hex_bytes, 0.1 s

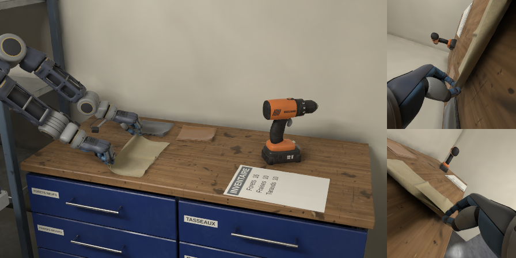R -279 660 1333, 32 93 19, 93 -28 -22, 0, tips 14 33 103, 14 46 104, 6 38 53, -8 36 47. L -213 660 1575, 42 86 27, -90 36 24, 0, tips 13 -32 103, 14 -46 104, 6 -37 56, -8 -35 50. Camera 1726, 0 38 93, 100 0 0

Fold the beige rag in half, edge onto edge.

7FC7ED802800800800FFF80080080080080080080080080080080080080080A7FE800800800FF4800800800800800800800800800800800800
